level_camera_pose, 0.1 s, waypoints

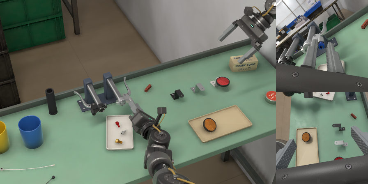R 336 1011 1307, -69 68 -25, -47 -16 87, 110. L -12 1196 1205, -40 5 92, 62 75 23, 19. Camera 1305, 0 68 73, 100 0 0
R584753577431568475453484587110 L497799551460505592562575523019

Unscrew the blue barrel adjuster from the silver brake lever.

L497799551460505592562575523000
